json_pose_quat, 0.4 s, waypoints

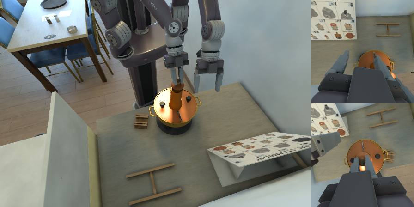R 428 -75 349, 45 -15 -88, -32 -95 0, 20. L 542 -9 363, 43 -25 -87, -50 -87 0, 78. Base. Camera 795 -389 877, -50 26 -83, 52 85 -5
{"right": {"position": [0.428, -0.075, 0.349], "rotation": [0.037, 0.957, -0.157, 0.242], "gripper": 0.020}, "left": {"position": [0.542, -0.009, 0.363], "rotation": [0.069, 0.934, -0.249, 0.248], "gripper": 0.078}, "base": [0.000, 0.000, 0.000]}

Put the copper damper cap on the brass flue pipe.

{"right": {"position": [0.431, -0.078, 0.344], "rotation": [0.039, 0.957, -0.157, 0.240], "gripper": 0.000}}
